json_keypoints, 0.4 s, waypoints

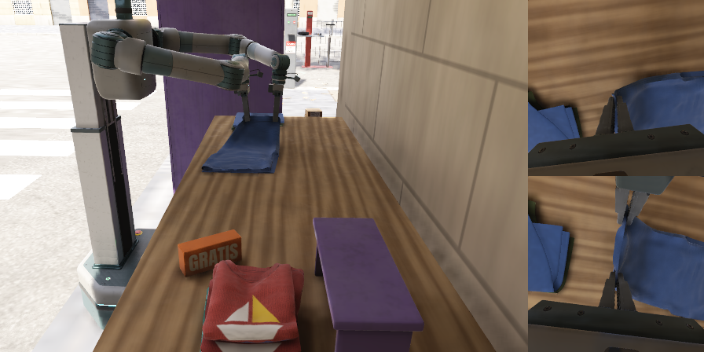R 519 196 111, 13 -6 -99, 1 -100 6, 5. L 651 197 111, -7 -7 -100, 1 -100 7, 6. Base. Camera 683 -1667 593, -4 92 -38, 100 5 1
{"right": {"points": [503.9, 202.7, 229.7, 518.9, 208.3, 110.1, 519.1, 182.9, 111.6]}, "left": {"points": [659.1, 205.1, 230.7, 651.1, 183.8, 112.1, 650.9, 210.3, 110.3]}, "base": [0.0, 0.0, 0.000]}

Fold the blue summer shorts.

{"right": {"points": [504.4, 155.4, 278.4, 518.9, 168.3, 159.4, 519.1, 143.9, 159.2]}, "left": {"points": [659.7, 157.0, 278.7, 651.6, 143.9, 158.9, 651.4, 170.9, 159.0]}}
